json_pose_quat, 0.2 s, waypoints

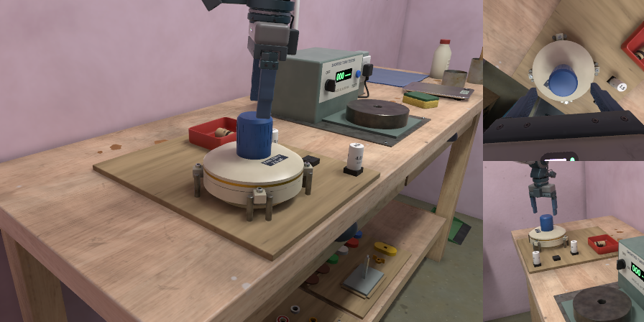R 626 138 173, 6 4 -100, 48 -88 0, 95. Camera 393 718 334, 38 -84 -39, -91 -42 2
{"arm": {"position": [0.626, 0.138, 0.173], "rotation": [0.010, -0.969, -0.246, -0.033], "gripper": 0.095}}

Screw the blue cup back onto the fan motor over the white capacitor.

{"arm": {"position": [0.608, 0.130, 0.233], "rotation": [0.045, -0.954, -0.259, -0.144], "gripper": 0.110}}
